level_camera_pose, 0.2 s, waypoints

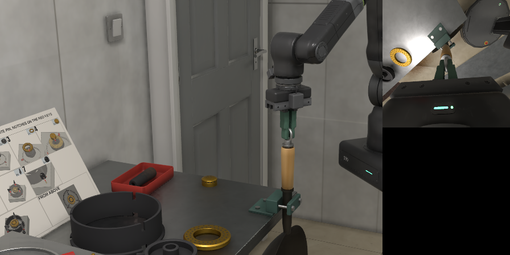R 235 467 1500, 0 100 0, 90 0 43, 7. Base. Camera 688, -1 28 96, 100 3 0
R559617625500600500590500543007 B500500500

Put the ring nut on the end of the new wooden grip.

R559617625500600500600500498000
